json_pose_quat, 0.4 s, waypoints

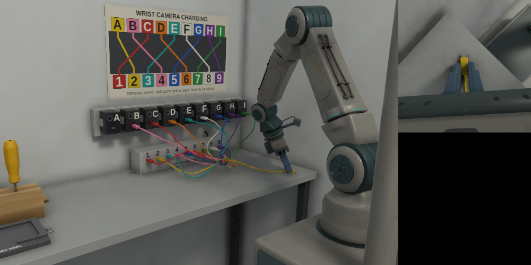R 425 -207 17, -27 -33 -91, -77 64 -1, 12. Camera -347 766 401, 78 -59 -21, -60 -80 2
{"arm": {"position": [0.425, -0.207, 0.017], "rotation": [0.195, 0.414, -0.884, 0.096], "gripper": 0.012}}

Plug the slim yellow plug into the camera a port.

{"arm": {"position": [0.419, -0.191, 0.062], "rotation": [0.190, 0.478, -0.851, 0.107], "gripper": 0.000}}
